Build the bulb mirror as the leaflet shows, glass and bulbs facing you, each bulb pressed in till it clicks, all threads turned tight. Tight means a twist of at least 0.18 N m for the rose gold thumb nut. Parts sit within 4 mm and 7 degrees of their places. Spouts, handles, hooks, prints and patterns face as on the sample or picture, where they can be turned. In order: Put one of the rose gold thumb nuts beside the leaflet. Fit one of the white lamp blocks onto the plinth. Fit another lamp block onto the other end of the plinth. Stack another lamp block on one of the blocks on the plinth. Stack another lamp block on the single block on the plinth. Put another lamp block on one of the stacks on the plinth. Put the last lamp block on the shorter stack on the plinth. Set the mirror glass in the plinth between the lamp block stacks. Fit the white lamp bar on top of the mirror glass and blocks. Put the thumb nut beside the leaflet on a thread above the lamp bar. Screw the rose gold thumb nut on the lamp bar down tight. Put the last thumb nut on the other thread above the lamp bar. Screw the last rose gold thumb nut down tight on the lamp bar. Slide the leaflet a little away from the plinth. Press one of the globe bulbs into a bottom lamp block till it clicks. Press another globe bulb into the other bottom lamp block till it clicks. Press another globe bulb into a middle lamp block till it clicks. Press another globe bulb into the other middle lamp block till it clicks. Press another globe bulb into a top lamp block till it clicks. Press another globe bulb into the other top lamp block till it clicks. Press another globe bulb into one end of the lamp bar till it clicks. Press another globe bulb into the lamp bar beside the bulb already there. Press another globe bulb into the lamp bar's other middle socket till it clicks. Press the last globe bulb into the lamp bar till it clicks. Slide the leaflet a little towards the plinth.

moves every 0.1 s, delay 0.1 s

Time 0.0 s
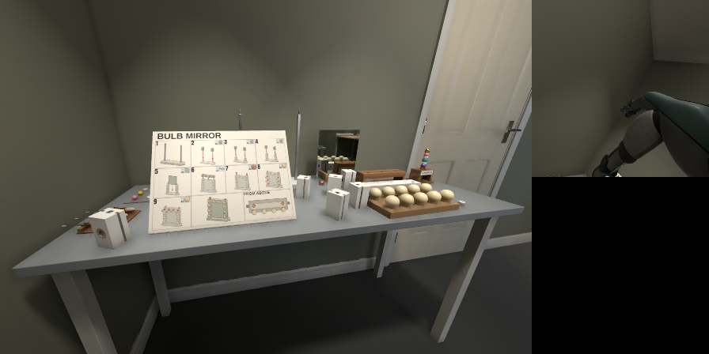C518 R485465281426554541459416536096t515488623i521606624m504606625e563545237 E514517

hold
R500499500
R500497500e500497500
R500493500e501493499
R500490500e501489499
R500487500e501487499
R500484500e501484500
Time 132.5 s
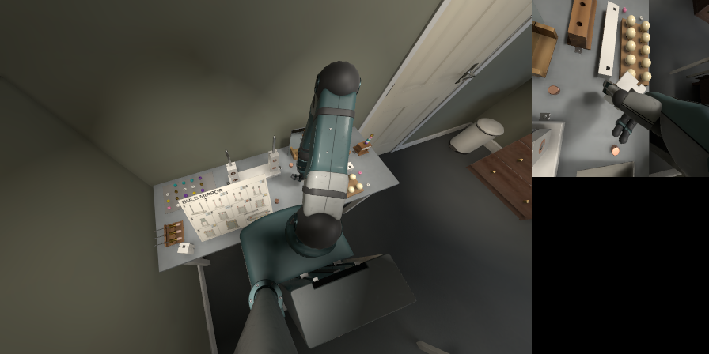C562 R535713366441580509577559476000t585574577i520542613m505540610e540567348 E482562

R496483503499480501500
R497483503499481502500
R498483504499481502500
R498483504498481502500
R498483505499481502500
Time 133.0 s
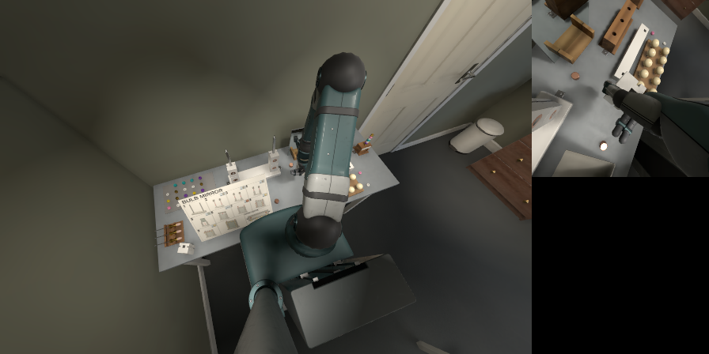C562 R533705366439578488579561501000t584575577i520541613m505540610e539561344 E482562

R499483505499481502500
R500482505499481502500
R501482505499481502500
R501482506499481502500
R501483506499481502500
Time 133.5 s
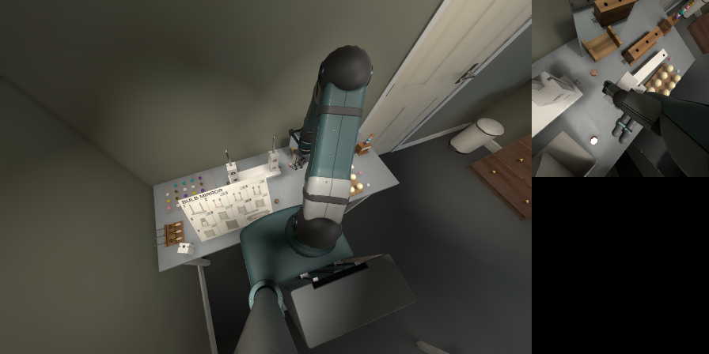C562 R533695368445576465571565527000t584575577i520541613m505540610e538556340 E482562

R502483506499481502500
R503483506499481502500
R503483507499482503500
R503483508499481503500
R503483507499481503500
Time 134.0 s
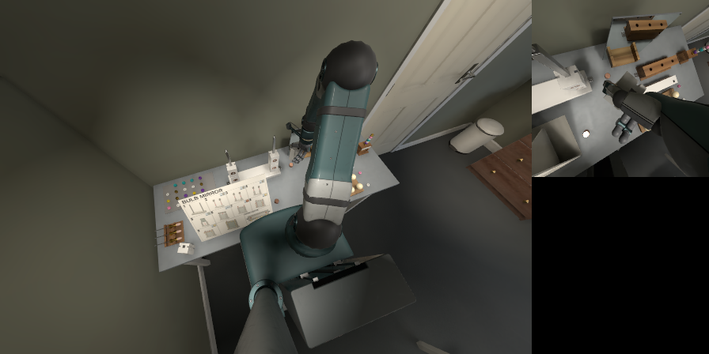C562 R534686371457572446554569548000t585575577i520541613m505540610e538553336 E482562

R503483508499481503500
R503483509500481503500
R504484508500481503500
R504484508500482503500
R504485509500482503500
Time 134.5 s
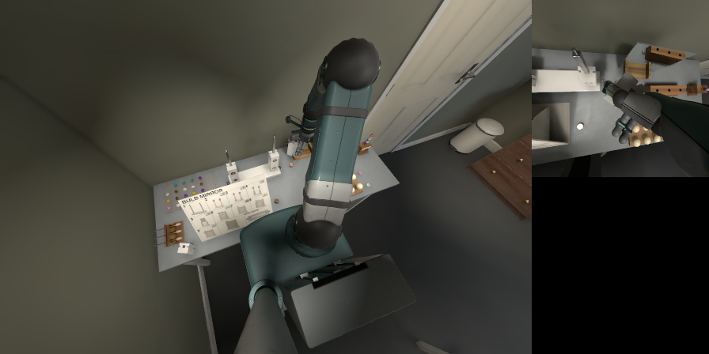C562 R536677375475570433530571563000t584575577i520541613m505540610e538551334 E482562

R504485510500481503500
R503485510500481503500
R503485510500481503500
R503486510500481503500
R503487510500481503500
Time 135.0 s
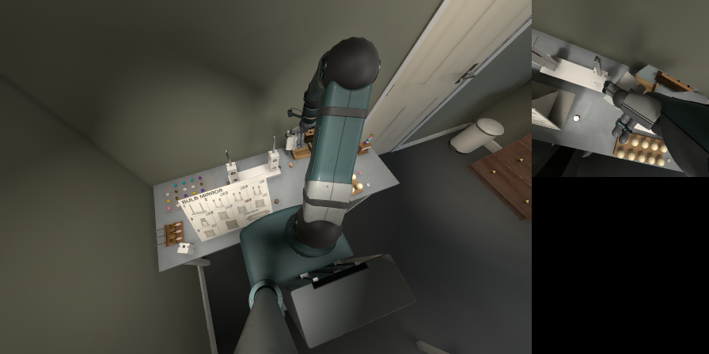C562 R539669380496569428502572569000t584575577i520541613m505540610e537550334 E482562

R502487510501481503500
R502488510501481503500
R501488510501482503500
R501489511501482503500
R500489511501481503500
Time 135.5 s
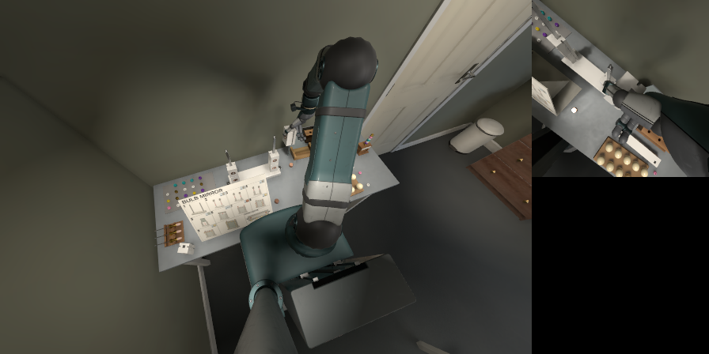C562 R540662386518570431474571566000t584575577i520541613m505540610e536550334 E482562

R499490511501481503500
R498491511502481502500
R497492511502481502500
R496493511502481502500
R495494511501481502500
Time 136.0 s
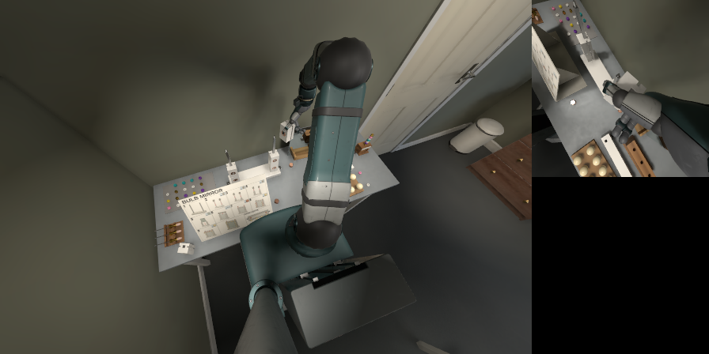C562 R540657392537573443449567554000t585574577i520541613m505540610e534551335 E482562

R494495511501481502500
R493496511502481502500
R491496511502482502500
R491496511502482502500
R490497511502481502500
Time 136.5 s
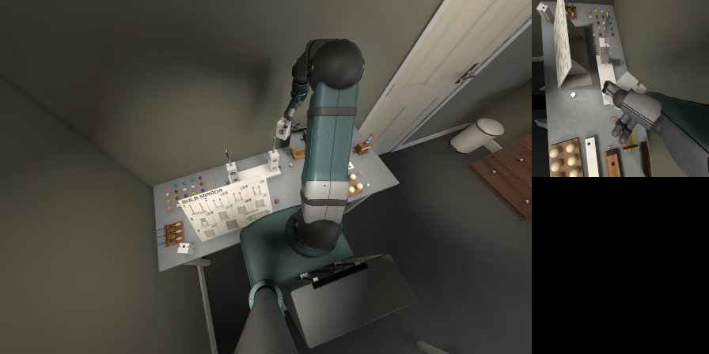C562 R537655399552576461431564534000t584575577i520541613m505540610e531552336 E482562

R489497511502481502500
R489497510502481502500
R489498509502482501500
R493499506501489501500
hold
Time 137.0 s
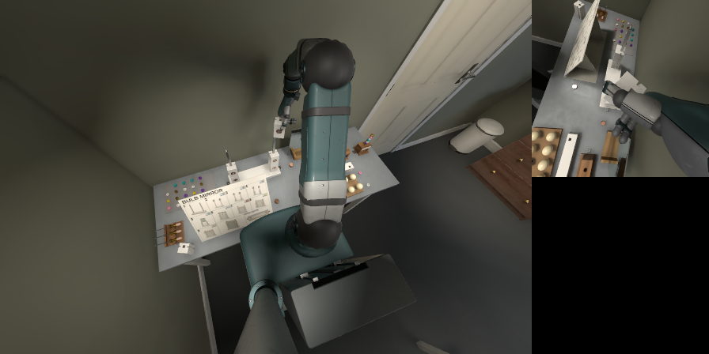C562 R531654405559579483422561511000t584575577i520541613m505540610e528553336 E482562

hold
hold
hold
R495499504501492501500
R490498508502484501500
R487498509502481501500
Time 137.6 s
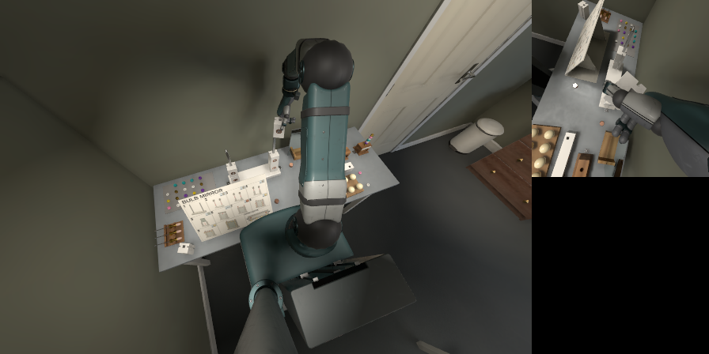C562 R530654406560579487421561507000t585574577i520541613m505540610e527553337 E482562

R487498509502481501500
R488498508502481501500
R489498507501482501500
R492500506501485501500
R494503504501489501500
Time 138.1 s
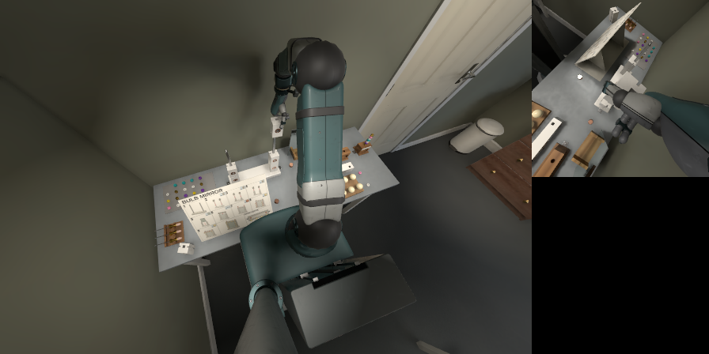C562 R523653411559580510422560482000t584575577i520541613m505540610e524553337 E482562

R496506502501494500500
R499508500500498500500
R500506500
hold
hold
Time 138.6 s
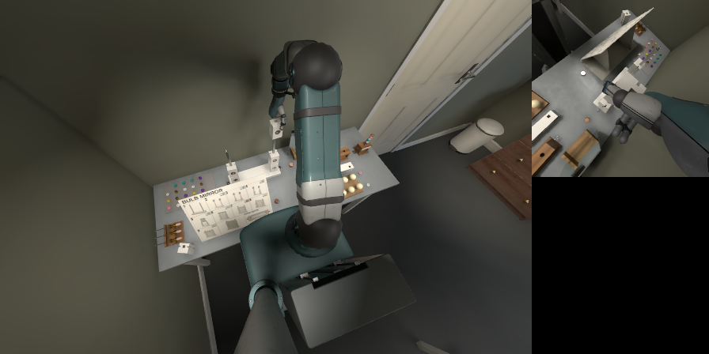C562 R522656413557580517424560474000t584575577i520541613m505540610e523554338 E482562

hold
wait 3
R500501499500501500500
R499503498500502500500
R499507498
R499509499
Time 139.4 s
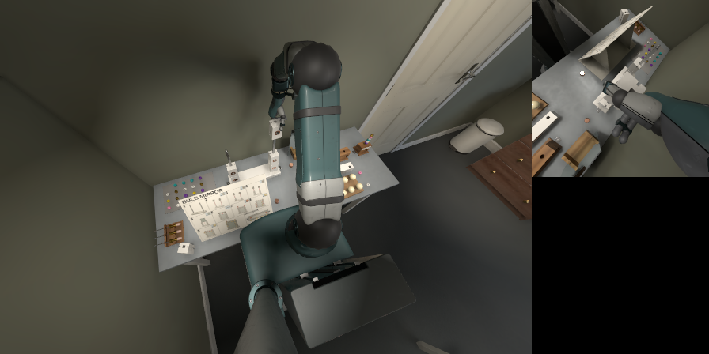C562 R521657412558580517424560476000t585574577i520541613m505540610e523554338 E482562

R499509500
R500508500
R500507500
R500504500
R500502500
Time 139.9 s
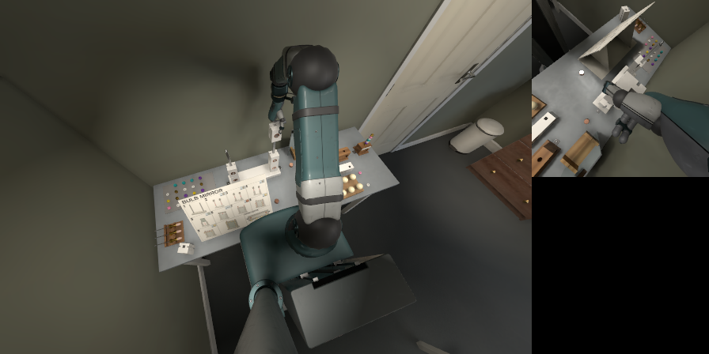C562 R521662412558580516424560476000t584575577i520541613m505540610e522556339 E482562

hold
hold
hold
R500502500
R500504500
R500506500
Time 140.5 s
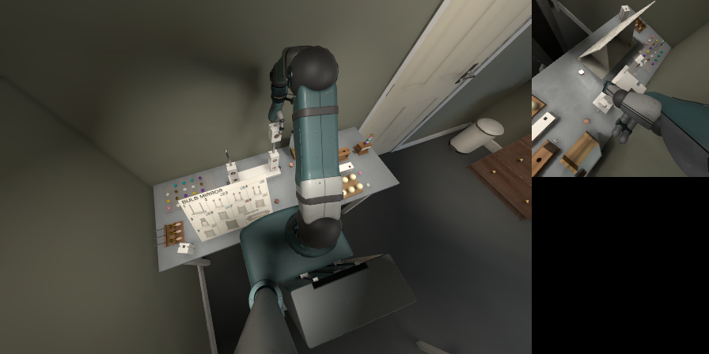C562 R521663412558580517424560476000t584575577i520541613m505540610e522557340 E482562

R500508500
R500508499
R500506499
hold
R500500500
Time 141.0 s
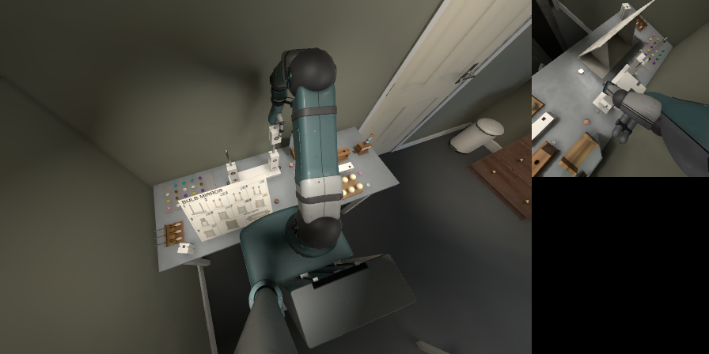C562 R521666412558580516424560476000t585574577i520541612m505540610e522558341 E482562

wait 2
R500504500
R500510499t489507501
R500520500
R500529500
R500535500
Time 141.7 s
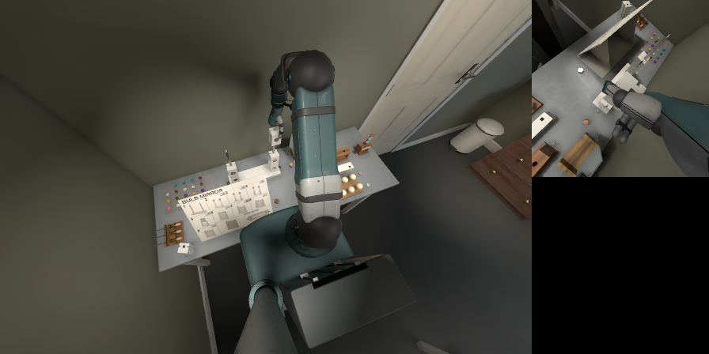C562 R521671413558580516424560476000t584575577i520540612m505540610e522560343 E482562

R500537499
R500537499
R500534499
R500526499500500500500
R500518499
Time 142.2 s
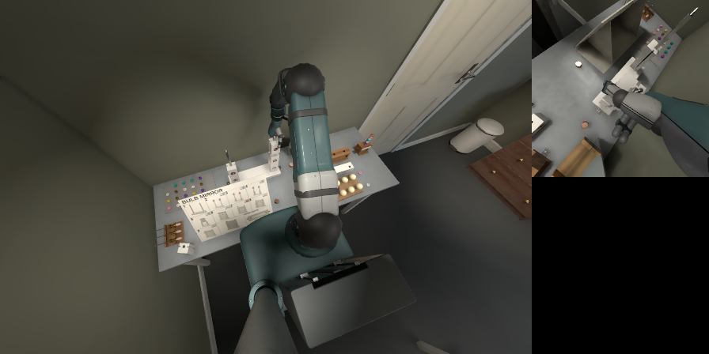C562 R521690412558580516424560476000t585574577i520540612m505540610e521571350 E482562

R500512499
R500507499
R500503499
hold
R500503500
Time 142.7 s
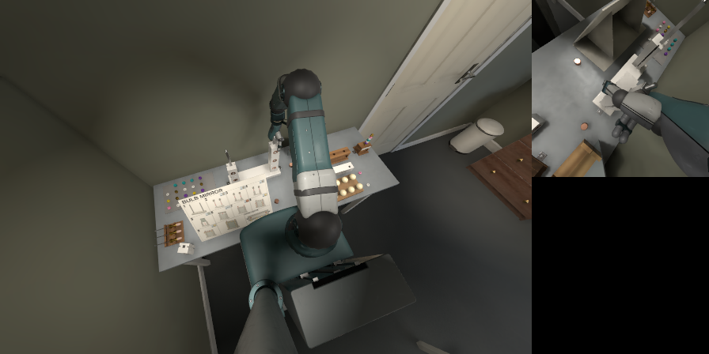C562 R521695413558580516424560476000t586574576i520540612m505540610e520575352 E482562

hold
Rt509492499
hold
R500503499t506494498
Rt506493497
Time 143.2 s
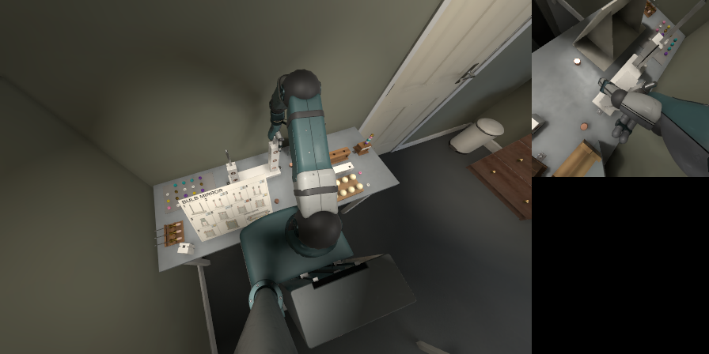C562 R521696412558580515424560476000t594567575i520539612m505540610e521575352 E482562

Rt506493497
Rt506493498
Rt505492499
Rt505492499
Rt504492499
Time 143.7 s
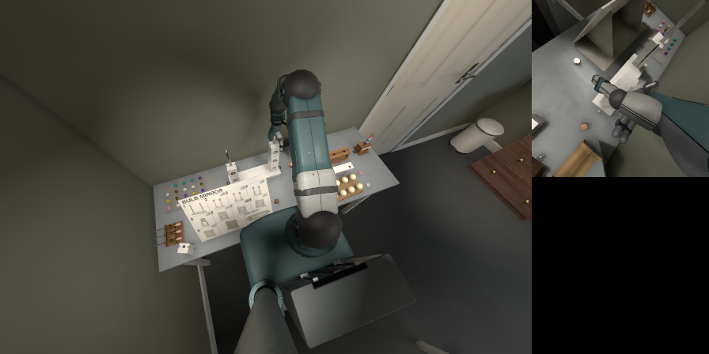C562 R521696413558580515424560476000t601558572i520539612m505540610e520575352 E482562

Rt504493498
Rt504493498
Rt504493498
Rt503493498
R500499499t503494498
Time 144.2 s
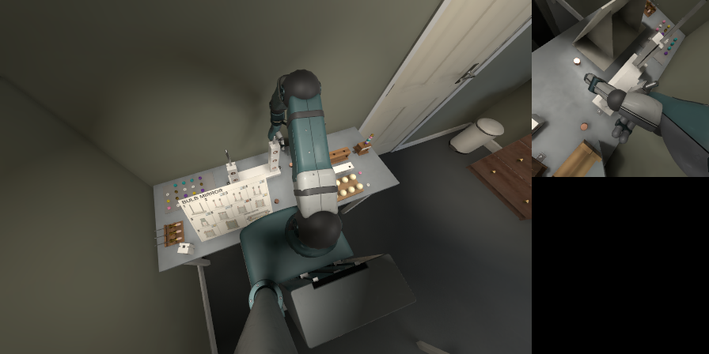C562 R521696413558580515424560476000t607547570i520539612m505540610e520575352 E482562

R500496500t502494498
R500491502t503493498
R502480504t502494498
R503472506500500500500
R496471506499499500500t500499500
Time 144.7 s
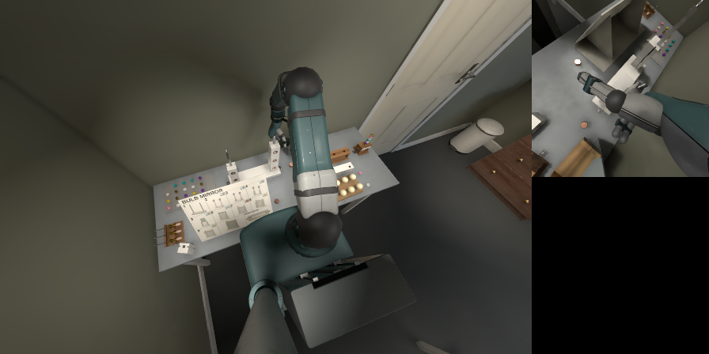C562 R522690414558580516424560476000t611538567i520540612m505540610e521573351 E482562

R486476503497497500500t499501501
R469484496496493499500
R455492488495489499500
R450497480495486499500t499501501
R452499474496485499500
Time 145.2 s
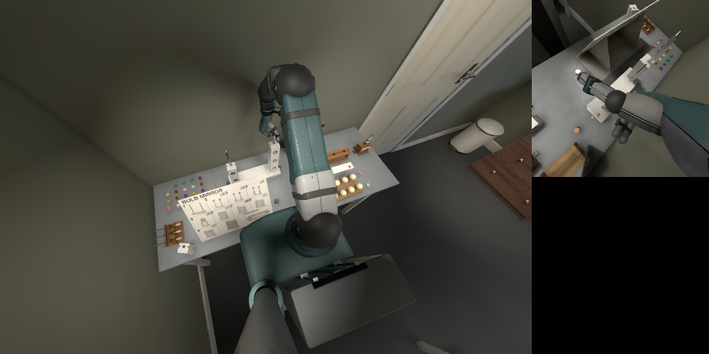C562 R507681412557580518428559463000t610538568i520540612m505540610e515569348 E482562

R456499468496484499500
R460499464496484499500
R463501461497484499500
R464501460497483500500
R467501458497483500500
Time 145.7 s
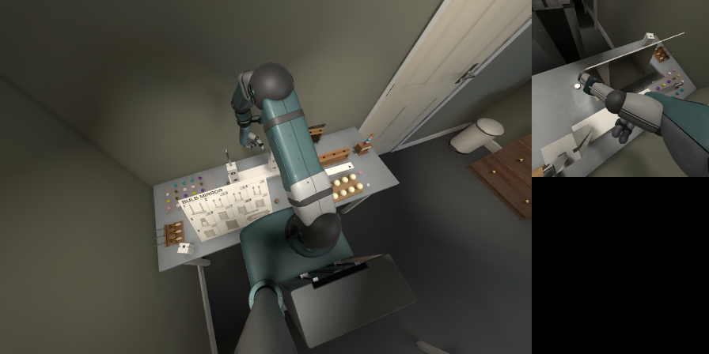C562 R484681393551581529444556440000t609539568i520540612m505540610e501564340 E482562

R468501456497483500500
R470502456498482500500
R471502456497482500500
R473501456497482499500
R474501455498482499500
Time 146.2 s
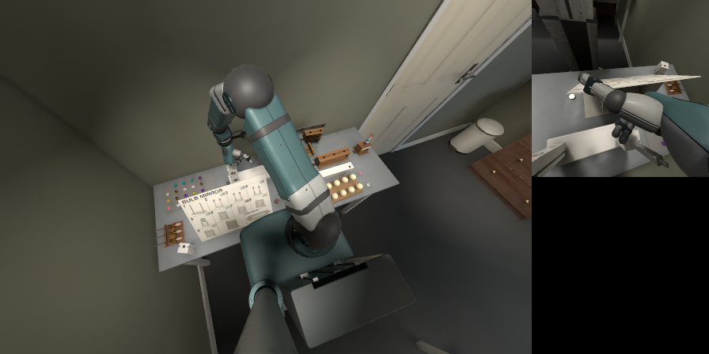C562 R466682369539582541468554422000t609539568i520540612m505540610e490559328 E482562

R476501455498481500500
R478501456498481500500
R480501457498481500500
R481501457498482500500
R482501458498482500500
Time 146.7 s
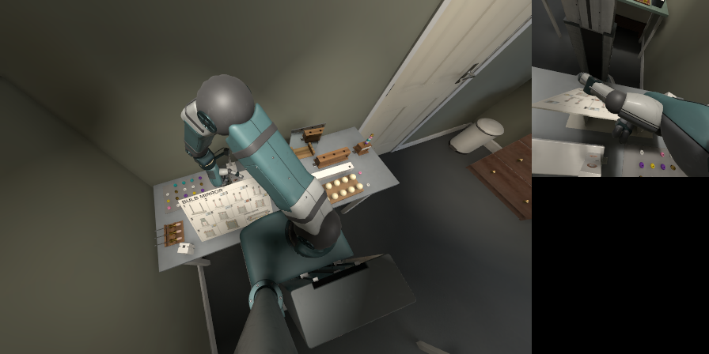C562 R452682345524584549497551414000t609539568i520540612m505540610e481555314 E482562

R483501458498481500500
R485500459499481501500
R486500460499482501500
R488500460499482501500
R488500461499481501500
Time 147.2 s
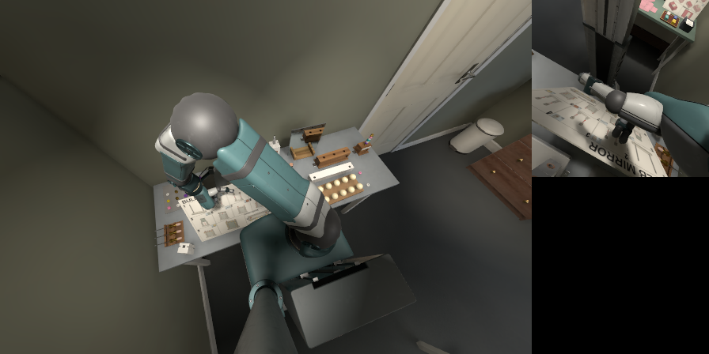C562 R442683321505585553526550417000t609539568i520540612m505540610e476552300 E482562

R489500461499481501500
R489500462499481502500
R490500462499481502500
R490501463499481502500
R490501464499482503500
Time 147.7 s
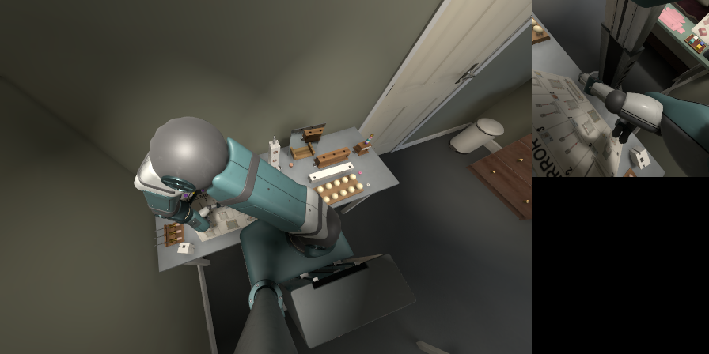C562 R435683297483586548555549432000t609539568i520540612m505540610e473551283 E482562

R490500464499482503500
R490500464499482503500
R490501465499482504500
R490501467499482504500
R489501468499483504500
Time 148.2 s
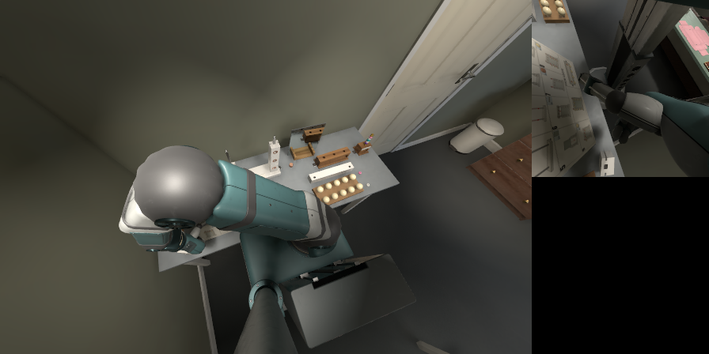C562 R428683276463585537571552452000t609539568i520540612m505540610e474550272 E482562

R489502469499484505500
R489503470498484505500
R488503471499485505500
R487503473499486505500
R489503477499488504500
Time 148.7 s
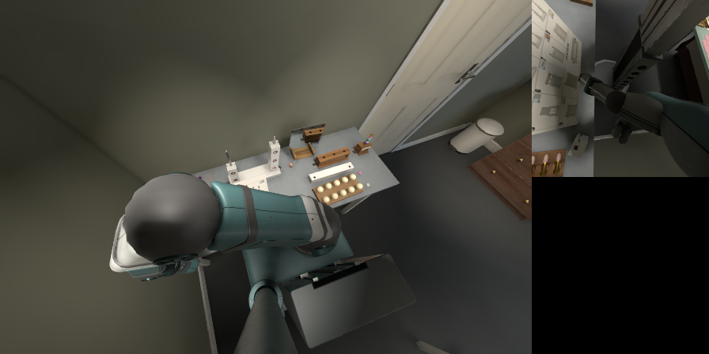C562 R422685261448582524577557470000t609539568i520540612m505540610e473551265 E482562

R492502482499490503500
R494501488499494503500
R496501493499496502500
hold
R500500499
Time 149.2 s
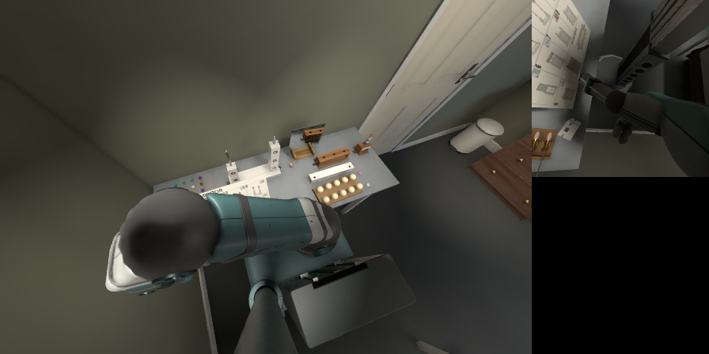C562 R418685253442580515577560480000t609539568i520540612m505540610e473553261 E482562

hold
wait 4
R498504501
R495508503500499500500
R490516505500498499500
R485523506500497499500
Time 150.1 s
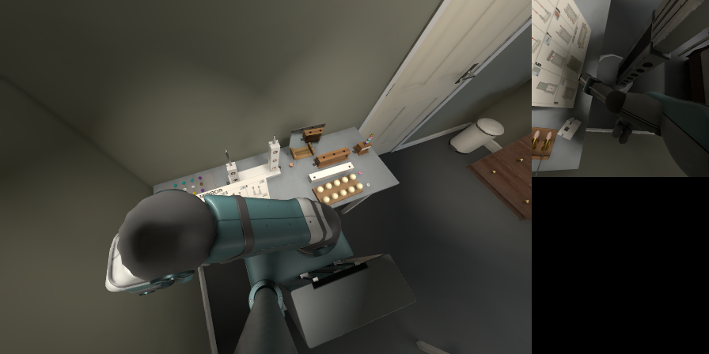C562 R417688254442580514578560481000t609539568i520540612m505540610e470556261 E482562

R480532509500497499500
R476537511500496499500
R475541512500495500500
R476542512500494500500
R477542512500494501500
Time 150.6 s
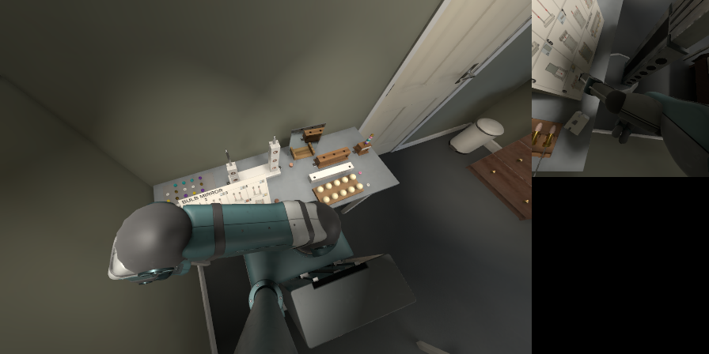C562 R406705258442581511580559486000t609539568i520540612m505540610e459570262 E482562

R478541512500495501500
R482535511500496502500
R486527508500496502500
R491518505500497501500
R495511504500498501500
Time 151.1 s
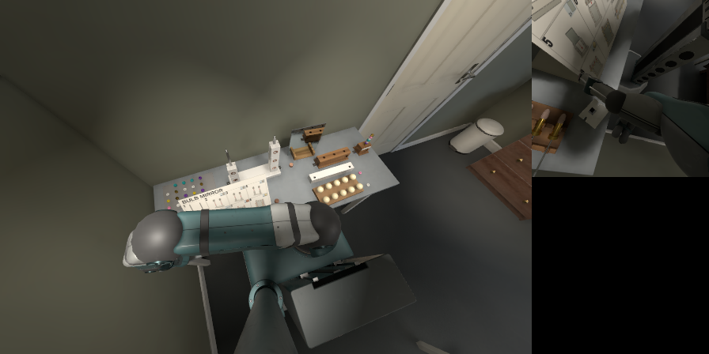C562 R395725263441580505580560493000t609539568i520540612m505540610e450590265 E482562

R498505502
hold
hold
hold
R500500500
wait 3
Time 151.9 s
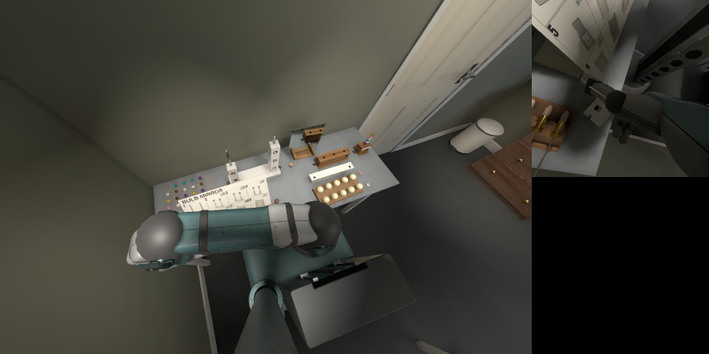C562 R394728264440580504580560495000t609539568i520540612m505540610e449594266 E482562

R496501500
R490502501
R482505501
R477509501
R478516501
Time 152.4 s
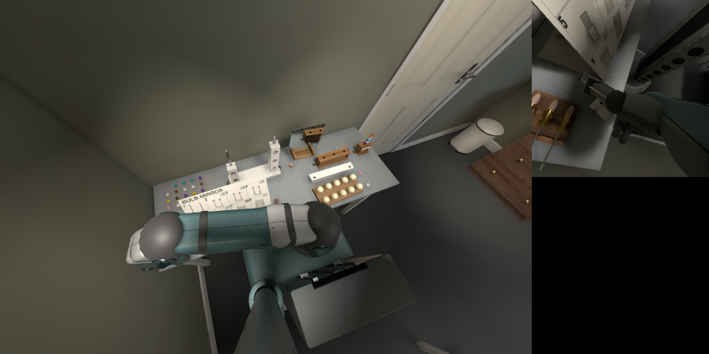C562 R388729265440580504580560495000t609539568i520540612m505540610e448597266 E482562

R483522501
R491525500
R498524500
R501522501
R500519502
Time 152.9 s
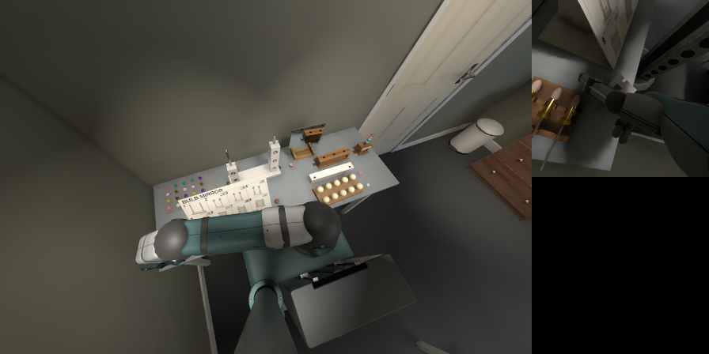C562 R382741265440580504580560495000t609539568i520540612m505540610e446613267 E482562

R500513503
R501507503
hold
hold
R500500500
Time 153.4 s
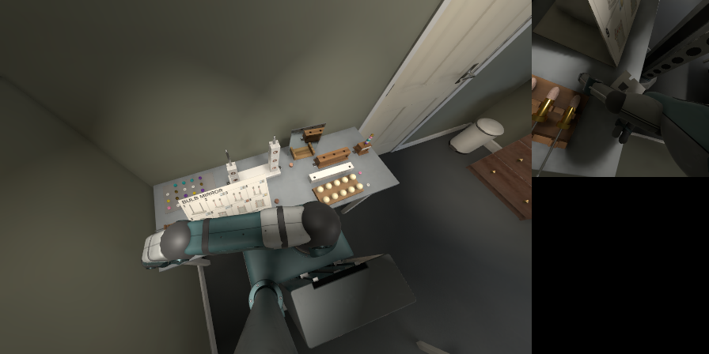C562 R382746266440580504580560495000t609539568i520540612m505540610e446619268 E482562

hold
Rt497507502
Rt494514506
Rt484523506
Rt478525505
Rt477523503
Rt475520500
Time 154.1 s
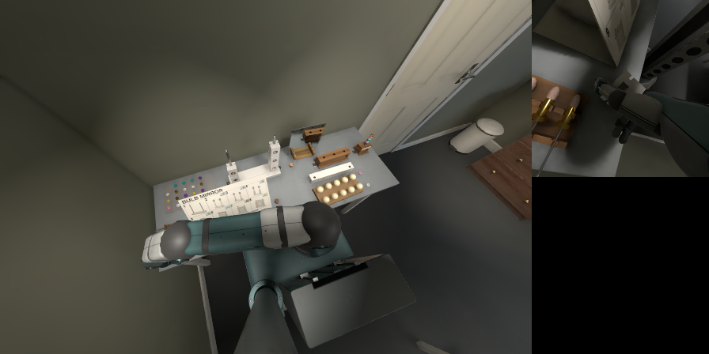C562 R382746266440580504580560495000t592563575i520540612m505540610e446619268 E482562

Rt473517498
Rt473515498
Rt472514498
Rt473512498
Rt474512499
hold
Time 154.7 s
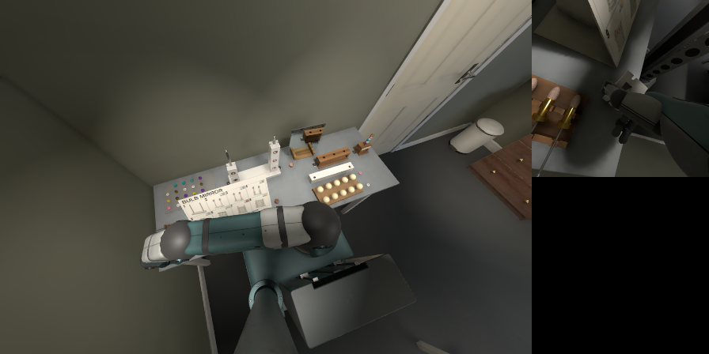C562 R382746266441580504580559495000t581572574i520541613m505540610e446619268 E482562

hold
R501499500
R501495500
R500488500
R499481500500499501500
R500478500
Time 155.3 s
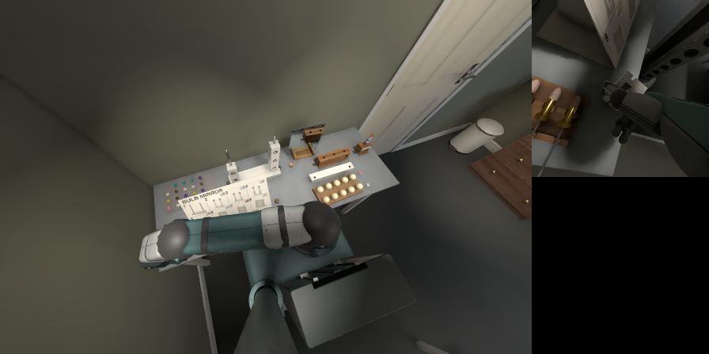C562 R382742266440580504580560495000t581572574i520541613m505540610e446616268 E482562

R500479500
R500484500
R500489500
hold
R500498500
